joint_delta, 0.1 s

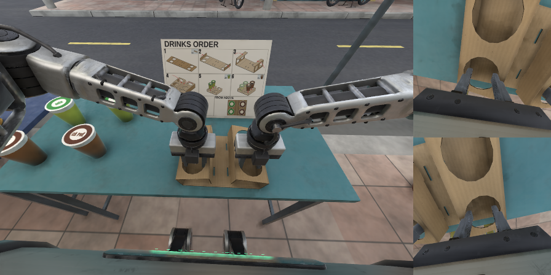R joints 92 38 -109 125 -99 76 -92, 326 -121 66, 0 -3 -100, 0 -100 3, 43. L joints 93 22 -108 118 84 -75 96, 326 48 65, 0 3 -100, 0 -100 -3, 44. Torso joints 377. Base. Head 2 52. Camera 115 3 463, 61 3 -79, 4 -100 0

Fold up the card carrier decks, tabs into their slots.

R495489495494494495507501 L495488498489500499502501 T499 B500500500
